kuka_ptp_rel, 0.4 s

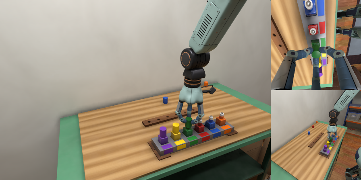R joints -4 18 127 2 31 -141, 373 29 966, -1 2 -100, -80 60 2, 20, tips 0 -17 146, 17 9 146, -15 9 146. Torso joints 316. Base. Camera -115 401 1376, 87 -27 -42, -33 -94 -6

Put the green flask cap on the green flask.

PTP_REL {A1 -0.20, A2 -0.05, A3 1.70, A4 -0.51, A5 -3.29, A6 50.39}
GRIP(5.1)
SET_index({index_x -1.3, index_y 0.3, index_z 0.1})
SET_middle({middle_x -1.3, middle_y -0.6, middle_z 0.7})
